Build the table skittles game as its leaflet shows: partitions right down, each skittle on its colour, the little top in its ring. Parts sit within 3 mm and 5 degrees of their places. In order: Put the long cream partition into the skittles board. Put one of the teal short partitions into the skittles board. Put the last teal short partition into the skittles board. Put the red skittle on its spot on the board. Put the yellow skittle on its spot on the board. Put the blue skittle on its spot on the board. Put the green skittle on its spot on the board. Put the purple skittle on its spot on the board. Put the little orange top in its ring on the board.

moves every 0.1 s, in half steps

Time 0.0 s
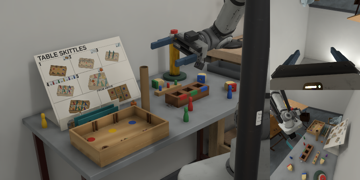C522 R517577502416507446554525420110e578513464

hold
R500506500
R500520500e500518502
R500536500e500536500
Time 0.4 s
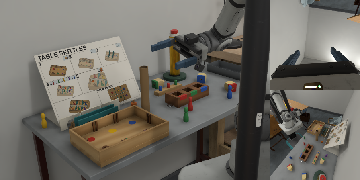C522 R517579502416507446554525420110e578514465

R500542500e500546498
R500538500e502544496
R500526500e502532496
hold
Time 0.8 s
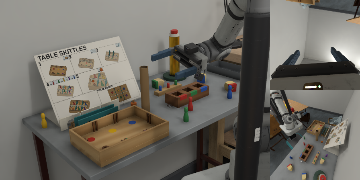C522 R517587502416507446554525420110e578523464

hold
hold
hold
hold
R485510511504496502460
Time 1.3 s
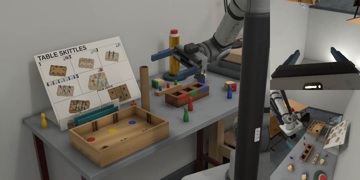C522 R517587502416507446554525420110e578523464

R468520525510492505460
R455528536521482512460
R451532538532474519460
R451534538540468523460
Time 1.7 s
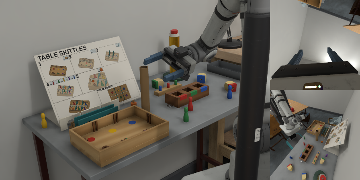C522 R509592508423508437560541432083e573525479

R455532534542464524460
R459530532542464524460
R459532534542464524460
R459532534544466526466
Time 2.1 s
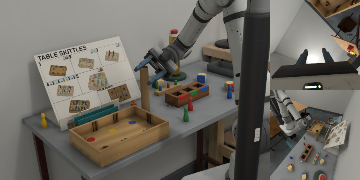C522 R500599516439518422564569466047e564530495

R459532534544466526500
R459532534544464524500
R457534536544464524500
R457534538542466524500
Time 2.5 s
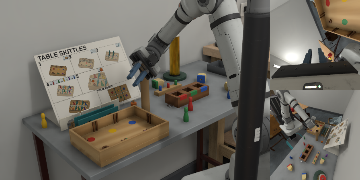C522 R492605522454532417555583501022e555536504

R459532538542466524500
R457532538544464524500
R455534538544464526500
R457534540544466526500
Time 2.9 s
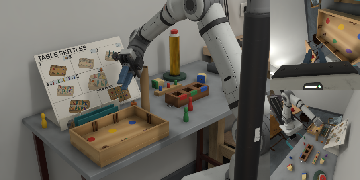C522 R482613531470553420530584544022e546541509

R457534542544466524500
R455532542544466524500
R453534542542464524500
R455532542544464524500
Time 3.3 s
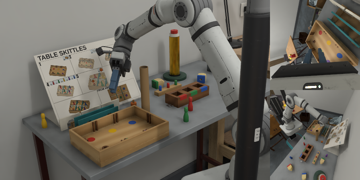C522 R472621540478571433500569573022e539546511

R453532542544466526500
R453530542544466526500
R452532544544464524500
R452530546544464524500
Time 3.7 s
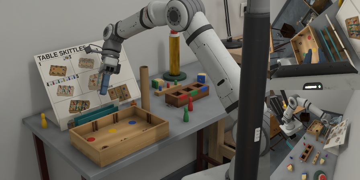C522 R463627549479585452468540586022e534549511

R450530546544466526500
R448534549542468524500
R444538549538472521500
R453538540525480514500
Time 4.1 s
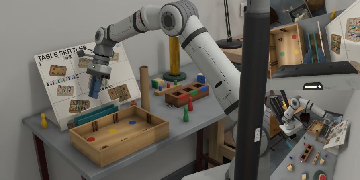C522 R453634558473592470445511583022e529552512

R468534527513490509500
R483526513
R494516504
R500508500
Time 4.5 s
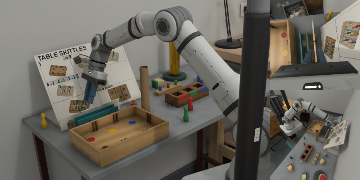C522 R447641563470592476439501579022e526556514

hold
R500500500
hold
hold
R504514500
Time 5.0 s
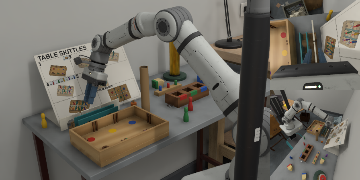C522 R447641563470592476439500579022e526556515

R506532501502498500500
R504548502
R502552502
R502544500
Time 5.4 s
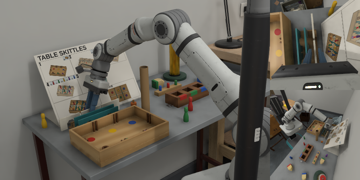C522 R448651563470593477438500579022e525558516

R502532500
R500516500
hold
hold
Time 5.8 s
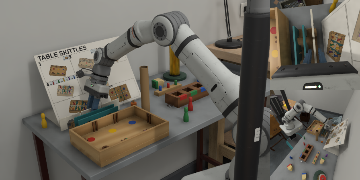C522 R448654563470593477438500579022e524560517

R502498500500500498478
hold
hold
R500500498
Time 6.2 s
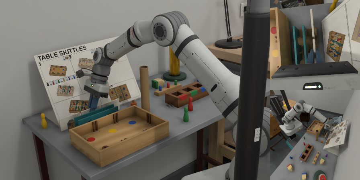C522 R448654564471593477438500579006e524560517

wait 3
R500500498500500500500
hold
hold
R500480500
R500458500
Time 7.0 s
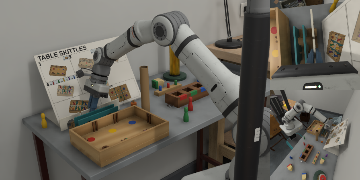C522 R448653563471593476438501578006e524560517

R500432498
R502420496
R511428485
R522444470
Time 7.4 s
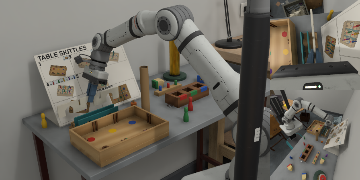C522 R449638562471593477438500579006e527554513

R540466446
R554482429
R561492416
R563498414
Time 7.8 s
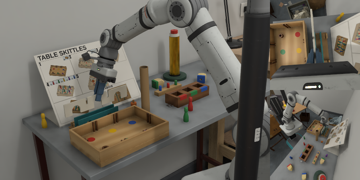C522 R459633549471593477438500579006e537542502

R565500414
R565500414
R559502419
R554506427
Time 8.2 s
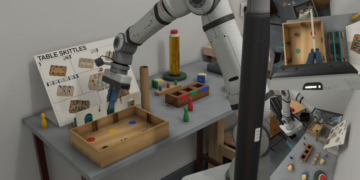C522 R472634531471593477438500579006e548532490

R542510446
R527514466
R513516483
R503514494
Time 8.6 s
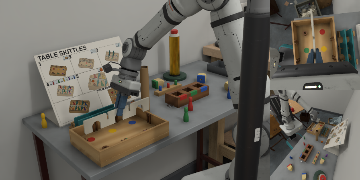C522 R478637522471593477438500578006e552529485

hold
R500502500
hold
hold
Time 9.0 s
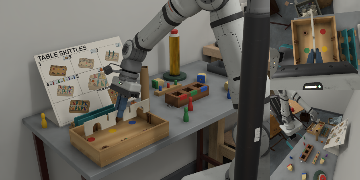C522 R478638522471593477438500578006e552529485

hold
R500510500
R500520500
R498526500
R500528500502500500500
